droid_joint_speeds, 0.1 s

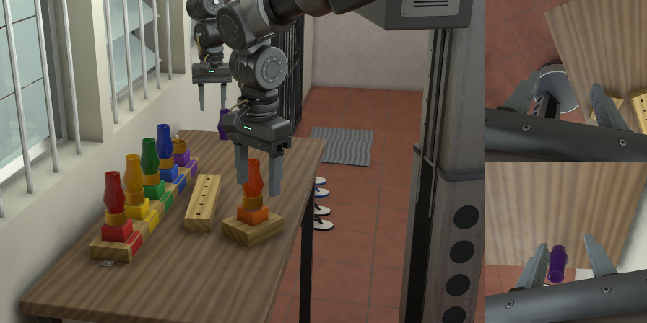R joints 62 59 -97 97 -61 -17 38, 415 -437 926, 0 0 -100, 100 -7 0, 48. L joints 88 55 -115 117 -67 -13 7, 408 368 1031, 0 0 -100, 60 -80 0, 67. Torso joints 946. Base. Camera 579 1465 1511, -12 -92 -37, -99 13 -1

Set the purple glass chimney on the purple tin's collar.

[-0.17, 0.35, -0.03, -0.10, 0.29, 0.13, -0.61, 0.56, 0.00, 0.00, 0.00, 0.00, 0.00, 0.00, 0.00, 0.39, 0.000, 0.000, 0.000, 0.00]
